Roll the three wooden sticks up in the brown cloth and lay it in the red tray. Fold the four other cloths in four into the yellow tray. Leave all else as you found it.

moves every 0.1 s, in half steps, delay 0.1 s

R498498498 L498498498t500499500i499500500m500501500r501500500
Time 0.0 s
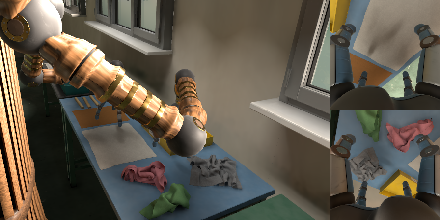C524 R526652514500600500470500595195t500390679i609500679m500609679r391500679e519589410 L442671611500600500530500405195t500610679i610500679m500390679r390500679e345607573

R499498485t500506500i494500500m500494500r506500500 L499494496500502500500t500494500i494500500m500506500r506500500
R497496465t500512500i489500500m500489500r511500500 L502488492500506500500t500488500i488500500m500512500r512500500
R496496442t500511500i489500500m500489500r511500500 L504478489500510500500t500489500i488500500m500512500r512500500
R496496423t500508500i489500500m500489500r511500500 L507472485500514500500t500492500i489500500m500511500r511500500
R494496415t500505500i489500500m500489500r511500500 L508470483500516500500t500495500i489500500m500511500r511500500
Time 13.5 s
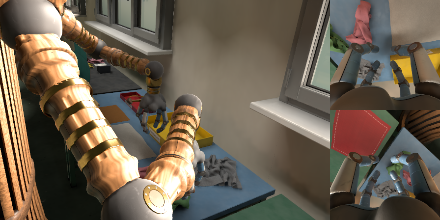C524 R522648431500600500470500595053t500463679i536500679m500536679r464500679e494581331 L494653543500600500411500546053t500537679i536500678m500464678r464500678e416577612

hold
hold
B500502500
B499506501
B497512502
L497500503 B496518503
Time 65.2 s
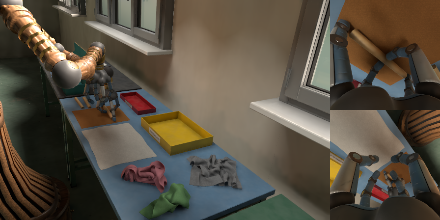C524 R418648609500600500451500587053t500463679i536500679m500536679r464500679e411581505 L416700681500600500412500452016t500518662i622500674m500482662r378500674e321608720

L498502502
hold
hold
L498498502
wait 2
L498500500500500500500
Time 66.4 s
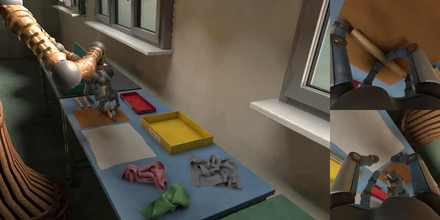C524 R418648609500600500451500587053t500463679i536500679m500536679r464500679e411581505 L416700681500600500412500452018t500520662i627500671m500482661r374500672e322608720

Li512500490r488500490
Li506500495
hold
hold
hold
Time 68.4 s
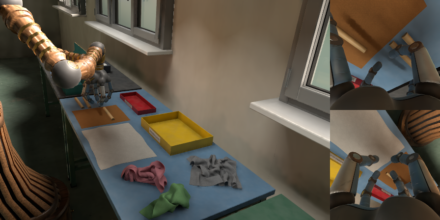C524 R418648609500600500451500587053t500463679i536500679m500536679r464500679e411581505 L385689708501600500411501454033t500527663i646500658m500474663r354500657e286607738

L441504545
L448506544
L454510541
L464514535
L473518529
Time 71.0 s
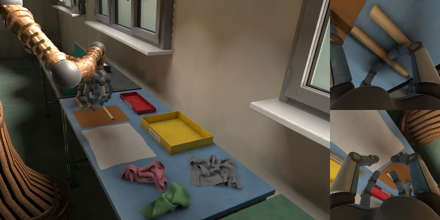C524 R418648609500600500451500587053t500463679i536500679m500536679r464500679e411581505 L371703727500600500411500455033t500527663i646500658m500474663r354500657e272605741

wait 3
L498500500
L498502500
L498504500
L498502500
Lm500499500
hold
hold
L498500500
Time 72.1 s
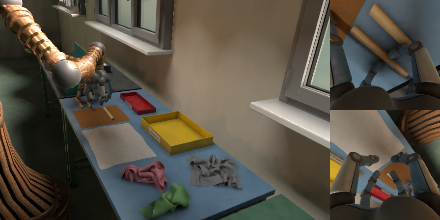C524 R418648609500600500451500587053t500463679i536500679m500536679r464500679e411581505 L371703727500600500411500455033t500527663i646500658m500474662r354500657e271605741

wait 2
Lt500495500m500504500
hold
Lm500504500
Lt500496500m500504500
L498502500t500501500m500500501
Lt500495497i498500502m500508495r503500503
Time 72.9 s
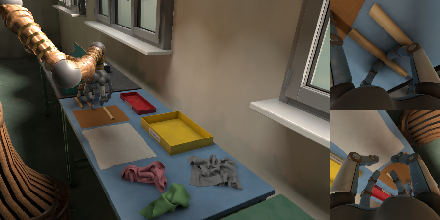C524 R418648609500600500451500587053t500463679i536500679m500536679r464500679e411581505 L371703727500600500411500455023t500521662i646500658m500478662r354500657e271605741

L498500500t500490494i494500505m500515490r506500505
Lt500488492i491500508m500518487r508500506
Lt500492495i492500507m500512492r508500506
L498500500t500494496i492500506m500510494r508500506
L498502500t500494497i491500507m500509495r508500506
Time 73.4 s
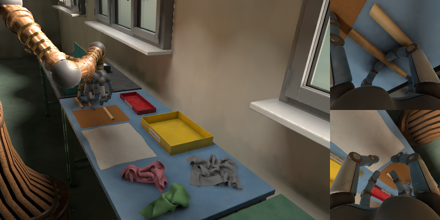C524 R418648609500600500451500587053t500463679i536500679m500536679r464500679e411581505 L371703727500600500411500455015t500518661i641500662m500482660r361500662e271605741

Lt500495497i490500508m500508495
Lm500508495r508500506
L498504500t500496497m500507496
L498502500t500496498m500506497
Lt500497498i492500506m500505497
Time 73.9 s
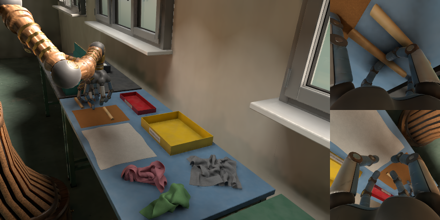C524 R418648609500600500451500587053t500463679i536500679m500536679r464500679e411581505 L372703727501600499411500455015t500517661i637500665m500482661r362500664e271605741

L498502500t500497499m500504498r508500505
Lt500498499m500503498r508500505
Li494500504m500503499r508500505
L498502500t500499499i497500502m500502499r508500505
Lt500499500i499500501m500501500
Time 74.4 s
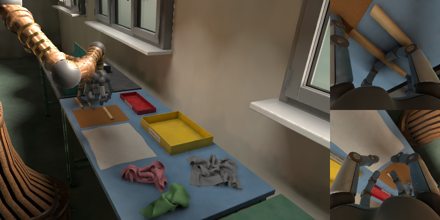C524 R418648609500600500451500587053t500463679i536500679m500536679r464500679e411581505 L372702727501600499411500455015t500517662i635500667m500482662r365500666e271605741

Li502500498r504500503
Li504500497r501500501
Li505500496r498500499
Li506500495m500500501r496500497
Li505500496r495500497
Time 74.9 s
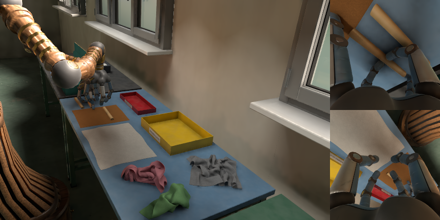C524 R418648609500600500451500587053t500463679i536500679m500536679r464500679e411581505 L372702727500600500411500455015t500518663i638500665m500482662r365500666e271605741

Li505500496r495500496
Lt500498499m500503498r498500498
Lt500497498i499500501m500505497r501500501
Li495500504r501500501
Lt500497498i493500506r502500502
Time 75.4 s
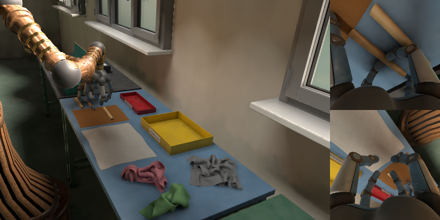C524 R418648609500600500451500587053t500463679i536500679m500536679r464500679e411581505 L372703727500600500411500455015t500517663i641500662m500482662r362500665e271605741

Li494500505r504500503
Li494500505r505500503
Li494500504
Lr505500504
Lr508500505
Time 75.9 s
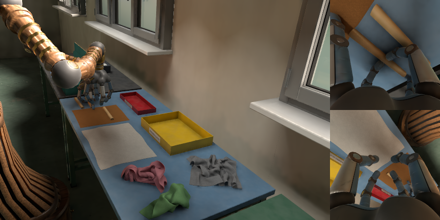C524 R418648609500600500451500587053t500463679i536500679m500536679r464500679e411581505 L372702726500600500411500455015t500517662i636500666m500482662r364500666e271605741

hold
L498496500500500500500r506500504
L498488500502500500500r508500505
L498482500503500503500i501500499r508500505
L499474496
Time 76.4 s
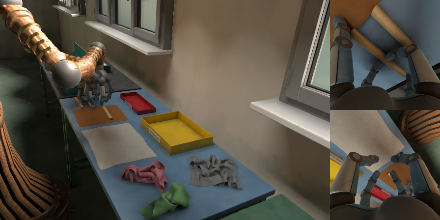C524 R418648609500600500451500587053t500463679i536500679m500536679r464500679e411581505 L372700727500600500411500455015t500517662i628500672m500482663r371500671e271605742

L504470489r505500503
L515474477
L522480466
L524488464
L523494468
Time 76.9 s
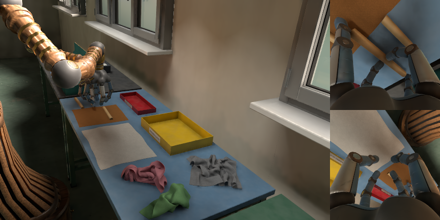C524 R418648609500600500451500587053t500463679i536500679m500536679r464500679e411581505 L376694721500600500411500455015t500517662i627500672m500482663r377500674e274605742

L523496468
L523496468e534504493
L523498468
L523498468
L524498466
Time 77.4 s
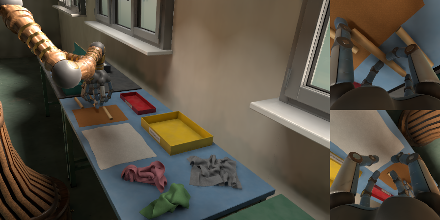C524 R418648609500600500451500587053t500463679i536500679m500536679r464500679e411581505 L383693712499600500411499455015t500517662i627500672m500482663r377500674e283607739

L526496467
L526498467
L525498469
L524498466
L524498466e537500490
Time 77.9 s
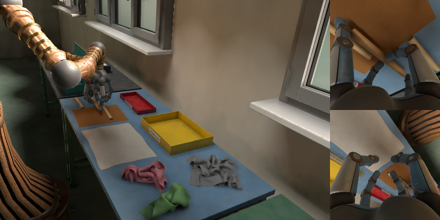C524 R418648609500600500451500587053t500463679i536500679m500536679r464500679e411581505 L390693703499600500411499455015t500517662i627500673m500482663r377500674e291609735

L524498466
L525498469
L525498469
L524498466
L524498466
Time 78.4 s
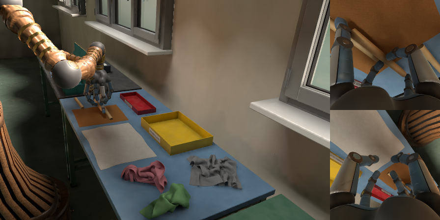C524 R418648609500600500451500587053t500463679i536500679m500536679r464500679e411581505 L398693694499600500411499455015t500517662i627500673m500482663r377500674e301609731

L524500466
L523500468500502498500
L521500468e535494487
L521502468
L521506470
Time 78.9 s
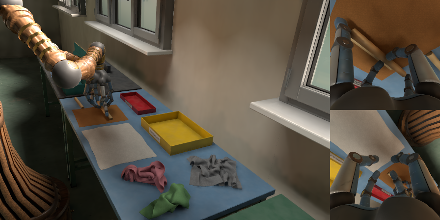C524 R418648609500600500451500587053t500463679i536500679m500536679r464500679e411581505 L405693684499600501411500455015t500517662i627500673m500482663r377500674e310609726

L516508471
L513506476
L510504484
L506502491
hold
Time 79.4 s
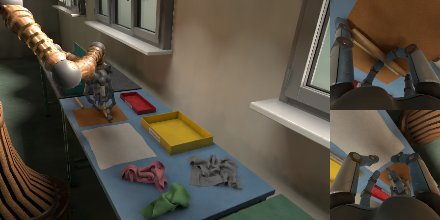C524 R418648608500600500451500587053t500463679i536500679m500536679r464500679e411581505 L410696678499600501411500455015t500517662i627500673m500482663r377500674e317610721

L498498498
hold
hold
L498502502
L497504503
L495506505498502500500
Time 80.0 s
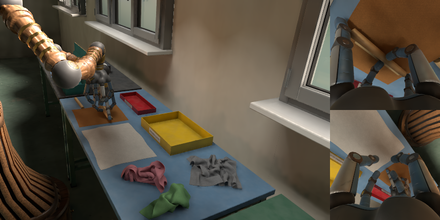C524 R418648609500600500451500587053t500463679i536500679m500536679r464500679e411581505 L410696677500600501411500455015t500517662i627500673m500482663r377500674e317610721

L494510507
L495510505
L497506505
L497504503500502498500
L498502502
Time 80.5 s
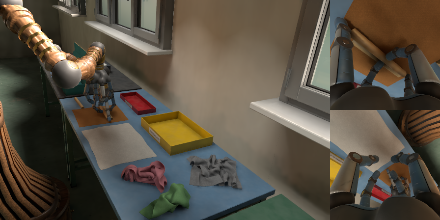C524 R418648609500600500451500587053t500463679i536500679m500536679r464500679e411581505 L410699678500600500410500456015t500517662i627500673m500482663r377500674e316610721

L498500502
hold
hold
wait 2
Lt500498499i503500498m500503498
Lt500499500i501500500m500501500
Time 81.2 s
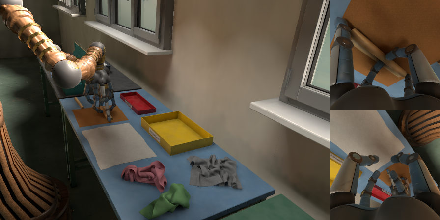C524 R418648609500600500451500587053t500463679i536500679m500536679r464500679e411581505 L410699679500600500410500457015t500517662i627500673m500482663r377500674e316610721

Lt500501500m500499500
Lt500502500m500498500
Lt500508500i509500494m500493500r490500494
Lt500510500i512500491m500490500r485500490
Li514500489r485500490
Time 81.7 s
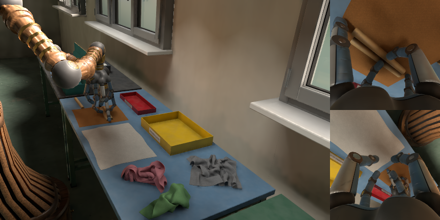C524 R418648609500600500451500587053t500463679i536500679m500536679r464500679e411581505 L410699679500600500410500457020t500520663i629500671m500480662r375500673e316610721

Lm500494501r487500490
Li509500492m500498500r491500492
Li509500492m500499500r494500495
Li508500493m500500501r496500497
hold
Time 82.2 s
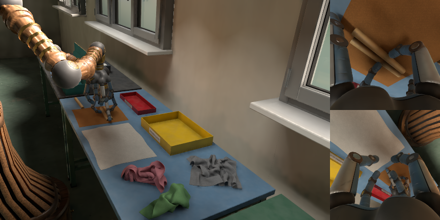C524 R418648609500600500451500587053t500463679i536500679m500536679r464500679e411581505 L410699679500600500410500457035t500528662i639500664m500472662r356500659e316610721

Li503500497
Li505500496
hold
L496494501i505500496m500501500
L496476501t500498499i501500499m500504498r502500502e508490510
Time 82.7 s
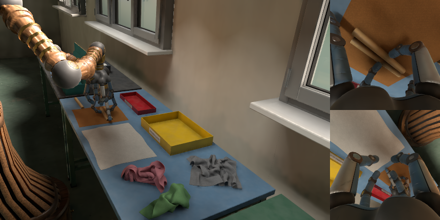C524 R418648609500600500451500587053t500463679i536500679m500536679r464500679e411581505 L410699679500600500410500457035t500528663i644500660m500473663r354500658e316610721

L495464503t500499500i502500498m500501500r500500499
L490466510
L480474516500498502500r498500498
L468480526r497500497
L456484536r497500497
